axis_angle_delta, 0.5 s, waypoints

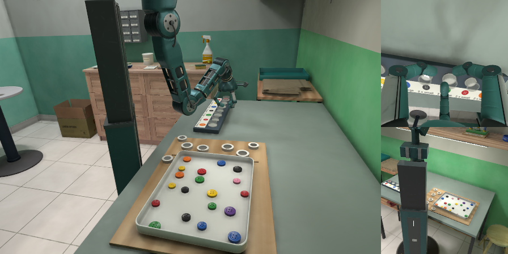R 410 193 70, 1 1 -100, -75 -66 -1, 33, tips 0 -25 137, 22 13 137, -22 12 137. Base. Camera -19 -975 509, 17 90 -41, 98 -21 -4

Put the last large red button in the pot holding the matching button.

position: -6.0 -18.8 0.0; rotation: -0.01 0.02 -1.00 22.7; gripper: 3.5; thumb: 0.0 0.0 0.0; index: 0.0 0.0 0.0; middle: 0.0 0.0 0.0
base: 0.0 0.0 0.0
